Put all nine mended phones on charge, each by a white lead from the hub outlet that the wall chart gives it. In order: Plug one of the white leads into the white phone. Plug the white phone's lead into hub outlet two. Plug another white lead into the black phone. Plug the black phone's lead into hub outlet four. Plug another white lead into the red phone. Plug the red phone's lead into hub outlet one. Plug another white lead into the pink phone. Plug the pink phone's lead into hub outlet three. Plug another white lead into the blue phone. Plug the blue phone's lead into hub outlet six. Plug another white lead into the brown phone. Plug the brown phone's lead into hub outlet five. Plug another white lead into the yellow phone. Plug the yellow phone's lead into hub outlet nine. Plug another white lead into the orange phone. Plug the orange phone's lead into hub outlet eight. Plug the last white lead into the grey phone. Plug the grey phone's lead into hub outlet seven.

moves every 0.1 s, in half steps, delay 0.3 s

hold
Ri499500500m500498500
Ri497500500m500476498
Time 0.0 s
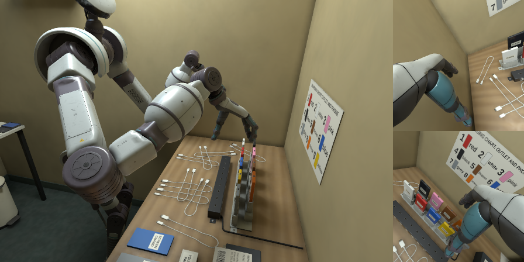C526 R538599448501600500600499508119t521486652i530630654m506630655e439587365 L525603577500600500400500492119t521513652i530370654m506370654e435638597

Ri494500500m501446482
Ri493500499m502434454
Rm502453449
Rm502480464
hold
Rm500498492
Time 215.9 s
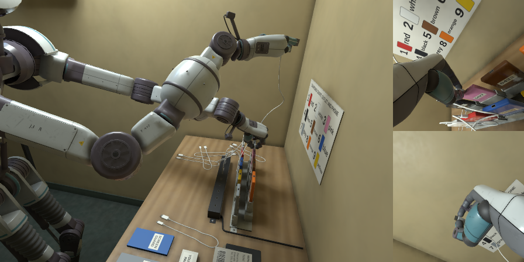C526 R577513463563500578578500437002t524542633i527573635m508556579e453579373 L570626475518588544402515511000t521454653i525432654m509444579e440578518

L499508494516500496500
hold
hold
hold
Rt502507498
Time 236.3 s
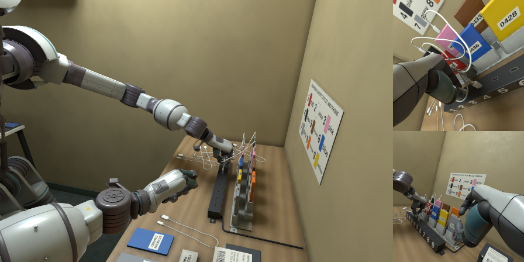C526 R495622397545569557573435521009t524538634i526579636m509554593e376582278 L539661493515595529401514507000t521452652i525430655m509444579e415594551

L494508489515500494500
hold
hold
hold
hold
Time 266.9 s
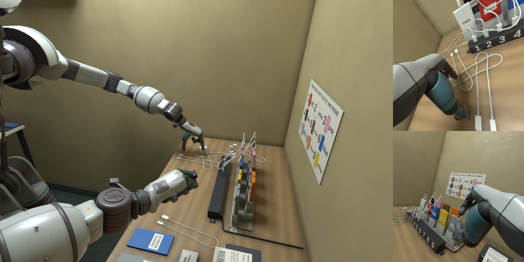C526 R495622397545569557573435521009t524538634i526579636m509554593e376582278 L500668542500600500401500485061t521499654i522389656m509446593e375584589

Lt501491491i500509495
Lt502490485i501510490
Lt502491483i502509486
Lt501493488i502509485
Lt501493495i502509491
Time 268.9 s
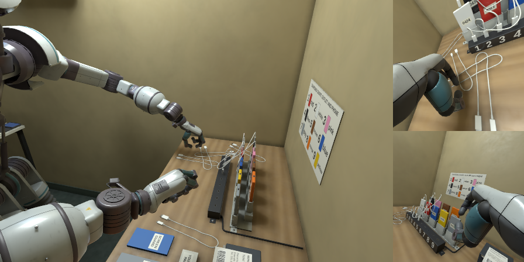C526 R495622397545569557573435521009t524538634i526579636m509554593e376582278 L500668542500600500401500485005t524461634i527425635m509446593e375584589

L502508500m500500501
L504516497
L508526497
L510532499500498498500e511512490
L510534499498498498500
L508530499
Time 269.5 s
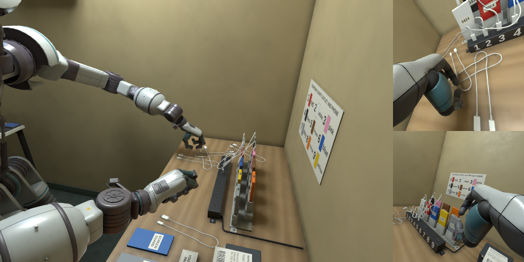C526 R495622397545569557573436521009t524538634i526579636m509554593e376582278 L501671541500600500401500485003t525459633i527425635m508446593e376585588

L504526497
L500522500
L500514500
L502510500
hold
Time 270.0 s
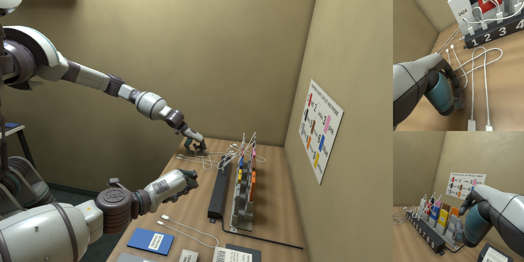C526 R495622397545569557573436521009t524538634i526579636m509554593e376582277 L502679541500600499401500485003t525459633i527425635m508446593e377589585

hold
L498506500t500499500i500501501
Lt500495500i500504501
hold
Li500504501
Lt500497500i501504501
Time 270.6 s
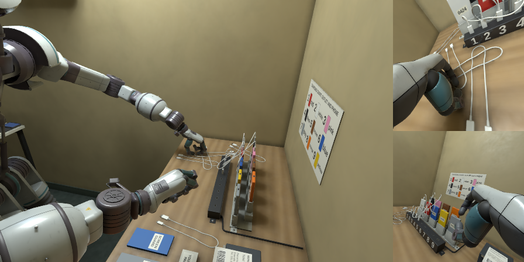C526 R495622397545569557573435521009t524538634i526579636m509554593e376582278 L503680541501600499401501484000t524457633i527427635m508446593e377589585

Lt500497500i501504501
Lt500496500i501504501
Lt500496500i500504500
L498508500t500496500i500504500
Lt500495500i500501500
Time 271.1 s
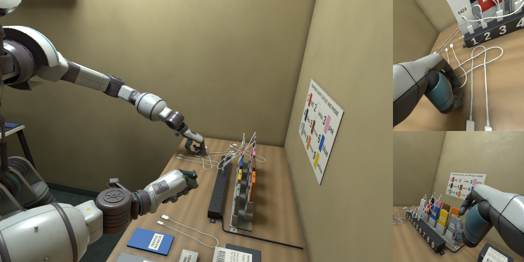C526 R495623397545569557573436521009t524538634i526579636m509554593e376582278 L503680541501600499401501484000t525452633i528433635m508446593e377589585

Lt500498498i500502499
Lt500496497i500504498m500500496
L500506500t500496497
L498502500m500500496
L498496500m500500496
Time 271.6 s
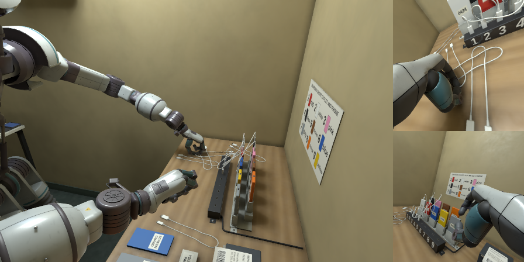C526 R495623397545569557573436521009t524538634i526579636m509554593e376582278 L503680541501600499401501485000t524451633i528434635m508446592e377589585

L500486500i501504498m500500496
L502474500m500500496
L502464500m500500496
L504454499m500500496
L506446499m500500496
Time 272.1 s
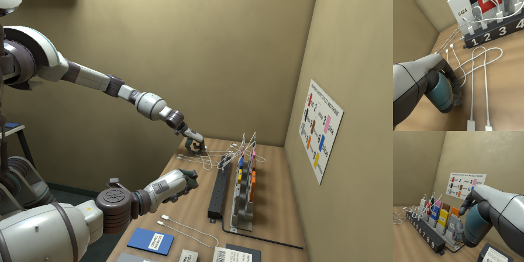C526 R495622397545569557573435521009t524538634i526579636m509554593e376582277 L503677541501600499401501485000t524451633i528434635m509446585e377588586

L506440497e506470511
L506436497502502502500m500499498
L510432499
L510436499m500499499
L512436498
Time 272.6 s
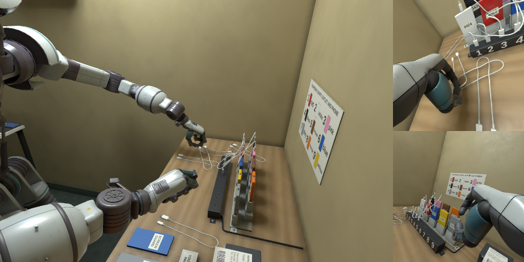C526 R495622397545569557573435521009t524538634i526579636m509554593e376582278 L504662540501600500401501485000t525451633i528434635m509445580e378582589

L516434500
L520432501
L522434499e520474501
L524434499
L522432501
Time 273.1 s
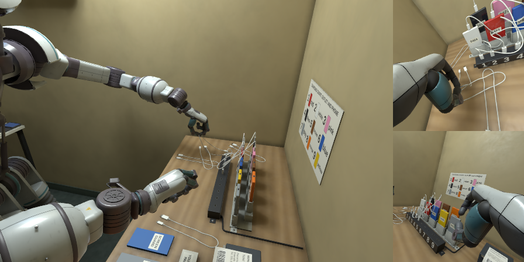C526 R495622397545569557573435521009t524538634i526579636m509554593e376582278 L508644540501600500401501485000t525451633i528434635m509444579e380576590

L522432499
L520434499
L514436500
L510436501
L506436499e510474503
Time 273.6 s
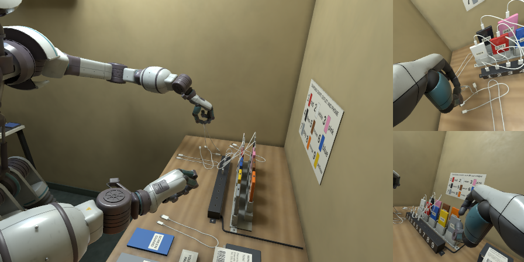C526 R495622397545569557573435521009t524538634i526579636m509554593e376582277 L514625540500600500401500485000t524451633i528434635m509444579e385570590

L502436500e508472503
L500438500e508476501
L500440498e508478501
L500448498500500502500
L502454500
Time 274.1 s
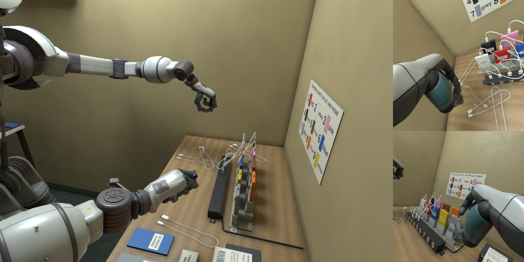C526 R495622397545569557573435521009t524538634i526579636m509554593e376582278 L515607540501600500401501485000t524451633i528434635m509444579e387564590

L502466500
L500480500
L500490500
hold
hold
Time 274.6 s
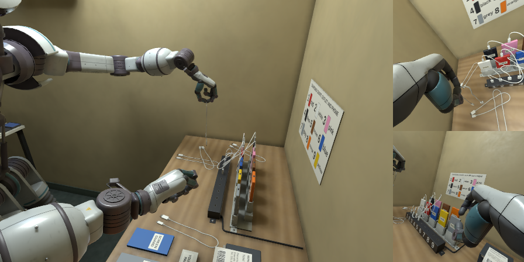C526 R495623397545569557573436521009t524538634i526579636m509554593e376582278 L516597540500600500401500485000t524451633i528434635m509444579e389560590

hold
hold
hold
hold
hold
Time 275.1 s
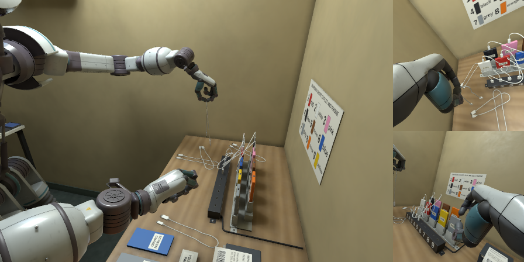C526 R495622397545569557573436521009t524538634i526579636m509554593e376582278 L516596540500600500401500485000t524451633i528434635m509444579e389560590

L502500500
hold
hold
hold
hold
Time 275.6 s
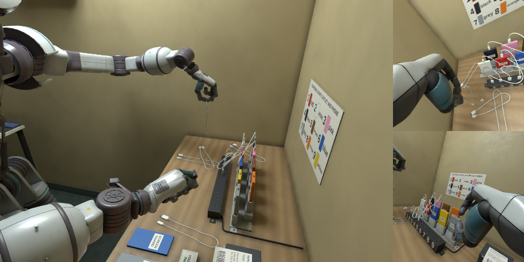C526 R495622397545569557573436521009t524538634i526579636m509554593e376582278 L516596540500600500401500485000t524451633i528434635m509444579e390560590

hold
hold
hold
hold
hold
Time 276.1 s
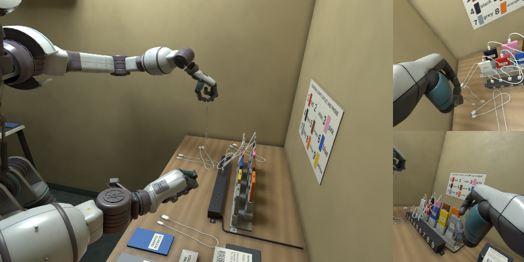C526 R495622397545569557573435521009t524538634i526579636m509554593e376582278 L516596540500600500401500485000t524451633i528434635m509444579e390560590

hold
hold
hold
hold
hold
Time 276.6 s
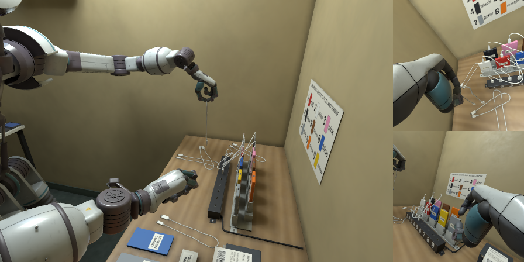C526 R495622397545569557573435521009t524538634i526579636m509554593e376582278 L516596540500600500401500485000t524451633i528434635m509444579e390560590

hold
L495500497500504500500
L491502491500510500500
L483506482500518500500
L478510475500528500500
L473512468500536500500
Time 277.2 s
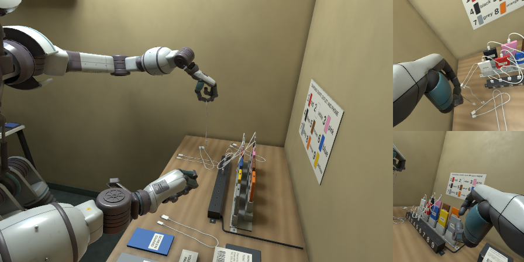C526 R495622397545569557573436521009t524538634i526579636m509554593e376582278 L515596539500600500401500488000t524451633i528434635m509444579e389560590

L470512464498540500500
L469514464498540500500
L466516462498540500500
L466516462498542500500e487498508
L468514462498542500500
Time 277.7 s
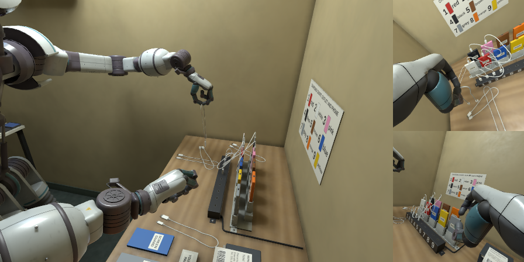C526 R495622397545569557573435521009t524538634i526579636m509554593e376582278 L508599531500600501402500518000t524451633i528434635m509444579e384561593

L468514462498540500500
L468514462498540502500
L469514464498542502500
L469514464498542502500
L466514462498542502500
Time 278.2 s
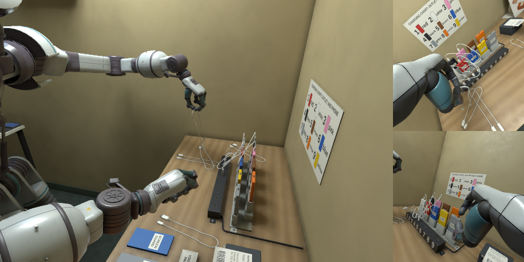C526 R495622397545569557573435521009t524538634i526579636m509554593e376582277 L499603521501600501416500554000t525451633i528434635m509444579e382562594

L468514462500542500500
L468516462500540500500
L468516462498540502500
L470516462498538502500e518508487
L477518465500534502500
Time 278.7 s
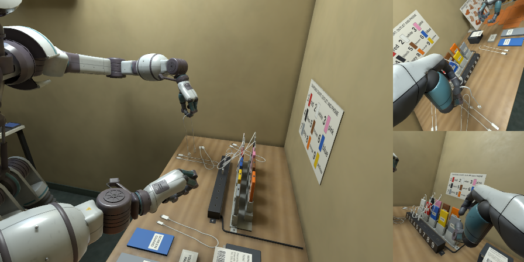C526 R495622397545569557573436521009t524538634i526579636m509554593e376582277 L491607511501600501443500582000t524451633i528434635m509444579e383565592

L485522466500524502500
L493528467500516502500
L503530467
L509536464
L510542460
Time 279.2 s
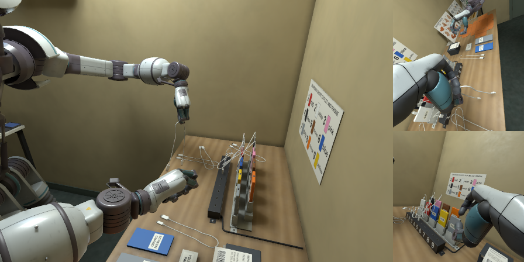C526 R495623397545569557573436521009t524538634i526579636m509554593e376582278 L484613501500600500470500595000t524451633i528434635m509444579e388569588

L512544456
L513548452500500500500
L515552447e528524470
L517554447
L517552447
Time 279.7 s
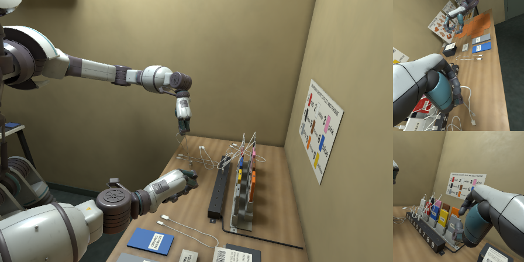C526 R495622397545569557573436521009t524538634i526579636m509554593e376582277 L487623490500600500471500596000t524451633i528434635m509444579e395576582

L514554445
L515552447
L515554449
L515556449
L513558450e521526463
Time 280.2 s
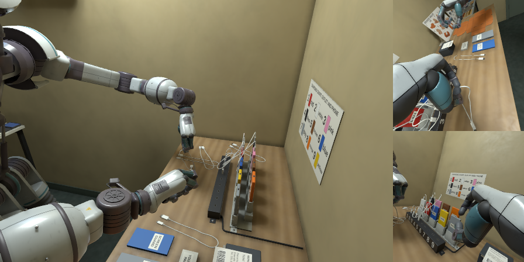C526 R495623397545569557573436521009t524538634i526579636m509554593e376582278 L491638475499600500472500596000t524451633i528434635m509444579e403584572

L513556452e521524463
L513556452e519528461
L513556454e518530459
L514552458
L512548460
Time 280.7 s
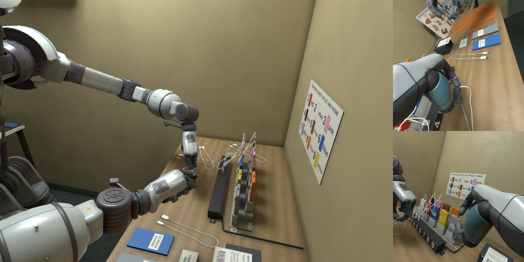C526 R495622397545569557573436521009t524538634i526579636m509554593e376582278 L495654461499600500472500596000t524451633i528434635m509444579e409592560

L510546460
L509542464
L510538468
L510538468
L508536473
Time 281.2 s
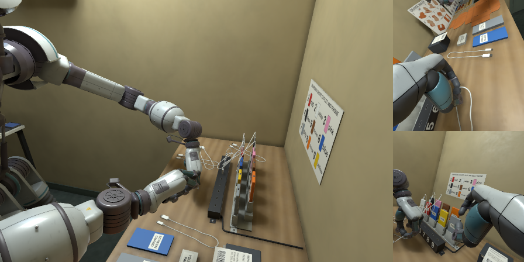C526 R495623397545569557573436521009t524538634i526579636m509554593e376582277 L499668450499600500472500596000t524451633i528434635m509444579e413599549

L506530475
L505522481
L502516486
L503512493
L501508496
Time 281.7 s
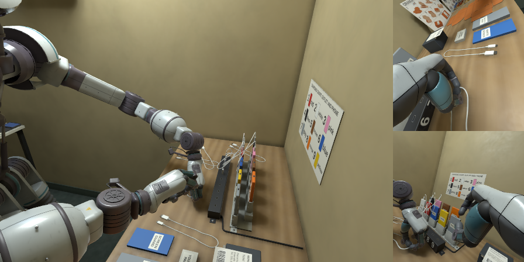C526 R495622397545569557573436521009t524538634i526579636m509554593e376582277 L501677442499600500472500596000t524451633i528434635m509444579e415603541

hold
L500500498
hold
hold
hold
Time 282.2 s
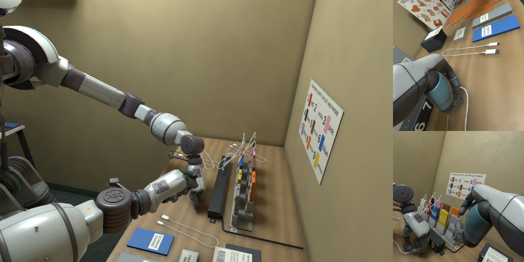C526 R495622397545569557573435521009t524538634i526579636m509554593e376582278 L502679441500600500471500596000t524451633i528434635m509444579e415604540

hold
Lt501500499i500500499m500501503
Lt500508500i498491500m500500507
Lt500514502i498485500m500503510
Lt500514502i498486500m500501510
Lt500508500m500500507
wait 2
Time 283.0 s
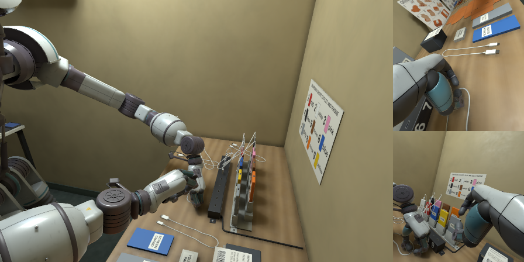C526 R495622397545569557573436521009t524538634i526579636m509554593e376582278 L502679441500600500471500596009t524463635i526420635m509447589e415604540

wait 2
L500498500
L500490500
L500482500e505486509
L498474500
L494468503
L490450512
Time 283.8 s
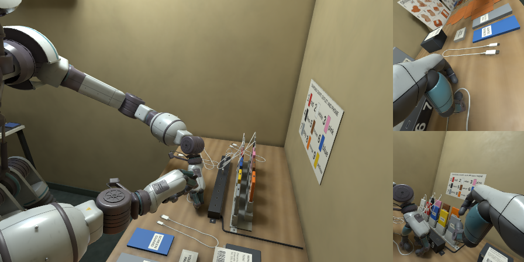C526 R495622397545569557573435521009t524538634i526579636m509554593e376582278 L502678440500600500471500596014t524466634i526418635m509446593e416603541

R500500502500500502500 L485432524
R501498506499500506500 L482420543
R501498508496500511500 L481426561500500500500
R504498512492500515500 L489446562500498498500
R504500512493500519500e542450498 L496470555500498498500e480476543
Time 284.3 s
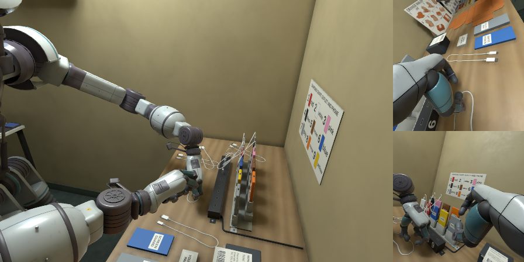C526 R495623397544570557574436521009t524538634i526579636m509554593e378580277 L499664444500600500471500596014t524466634i526418635m509446593e414597550

R503500510493500519500e536458501 L499480549502498498500
R501500510491502520500e537460503 L499478549501498496500
R502498514489502524500e544460508 L500480555501498492500
R505498518488500530500e548466513 L503482564503496490500
R505498521487500532500e551474519 L506482568502494488500
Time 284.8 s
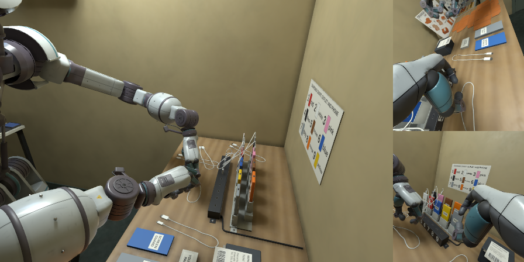C526 R495623400533579552583450524009t524538634i526579636m509554593e388568277 L497652459504600501470500595014t524466634i526418635m509446593e408590563

R506500525485502537500e556480526 L509482574502494486500
R508500529482502545500e570488538 L513478589504492483500
R509500533479502552500 L515474605503490479500
R507504537478502554500 L512478613503490477500
R510500541478502554500 L515476617504490475500
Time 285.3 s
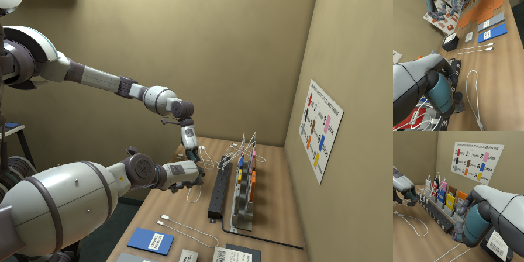C526 R496624405508591541594479527009t524538634i526579636m509554593e403562283 L499647478516599503466502594014t524466634i526418635m509446593e397585575

R510502541478502554500 L517474615504490475500
R509506545477502548500 L516476613504490475500e438468547
R507510560481502533500e583494587 L516474613504490475500
R505514578484504514500e571498583 L515476615504490475500
R504520594485504496500e558506580 L515476615504490475500
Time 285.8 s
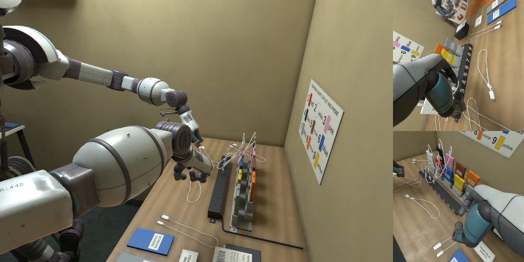C526 R496625414463590523592532524009t524538634i526579636m509554593e427560303 L504640510536593510457507590014t524466634i526418635m509446593e379578590

R499528607488504484500e550516580 L514476611504490475500
R498534613490504475500e544520580 L515476601505490477500
R496544614492504473500e541528585 L510486581503492481500
R498550613492504473500e538532592 L508488555502496488500
R498554611492504473500e532536598 L505494534503498492500
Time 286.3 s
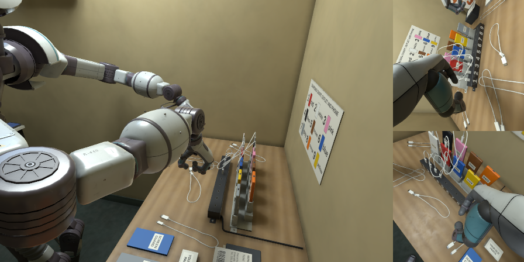C526 R497630438460591512591538516009t524538634i526579636m509554593e443562325 L509632541555582518451514586014t524466634i526418635m509446593e365570598

R498560609492504475500e527540603 L504498516501498496500
R497562606492506475500e521542606
R496566600495506477500e515544605
R497568591495504479500e506544600
R500568581495504482500e500544595
